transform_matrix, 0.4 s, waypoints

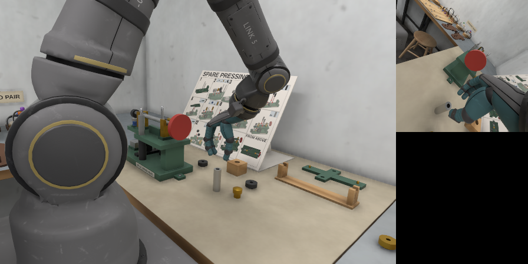R 401 117 915, 0 0 -100, -1 100 0, 32, tips 12 17 105, 18 61 105, 3 62 105. Base. Camera -16 -294 1117, 63 73 -25, 76 -64 3
matrix: -1.000 -0.006 0.002 0.401 -0.006 1.000 0.005 0.117 -0.002 0.005 -1.000 0.915; gripper: 0.032; thumb: 0.012 0.017 0.105; index: 0.018 0.061 0.105; middle: 0.003 0.062 0.105
base: 0.000 0.000 0.000

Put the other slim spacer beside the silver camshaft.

matrix: -1.000 -0.006 0.005 0.401 -0.006 1.000 -0.004 0.117 -0.005 -0.004 -1.000 0.871; thumb: 0.013 0.017 0.105
